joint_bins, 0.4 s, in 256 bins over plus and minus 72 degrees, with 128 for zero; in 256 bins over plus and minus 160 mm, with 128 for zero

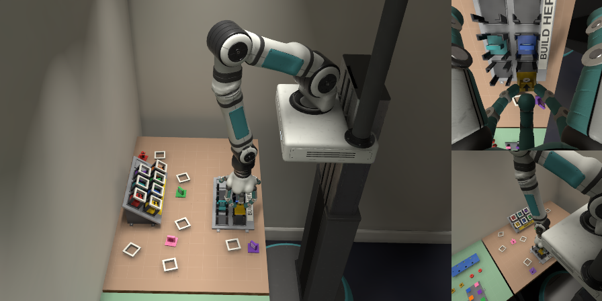R joints -27 55 141 0 -15 -100, 279 110 948, 0 0 -100, -59 81 0, 90, tips 0 -119 127, 111 -36 129, 13 16 148, 12 -17 93, -19 -7 148. Torso joints 961. Base. Camera 361 1300 2219, -1 -76 -65, -100 0 3

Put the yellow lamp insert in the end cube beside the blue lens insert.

127 132 125 128 126 131 122 128 128 128 128 128 128 128 128 128 128 128 128 128 128 128 128 128 128 128
